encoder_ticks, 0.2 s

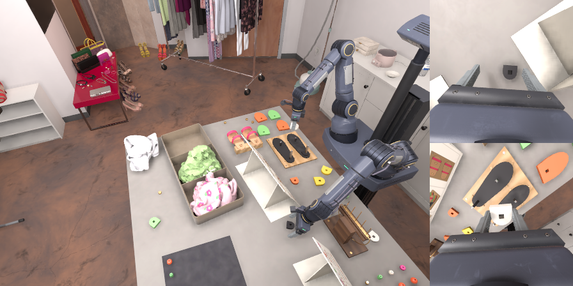R joints -6 7 -6 120 -24 56 53, 353 -250 206, 0 0 -100, -63 -78 0, 46. L joints -1 55 -23 77 32 32 -72, 635 257 53, 35 -23 -91, -55 -83 0, 96. Torso joints 557. Base. Camera 1094 706 1241, -17 -68 -71, -95 30 -7
1981,2124,1983,3413,1777,2681,2652,46,2039,2669,1787,2929,2417,2413,1234,96,557,0,0,2048

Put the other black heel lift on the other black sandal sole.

1981,2124,1983,3413,1777,2681,2652,36,2059,2694,1811,2930,2429,2379,1217,96,557,0,0,2048
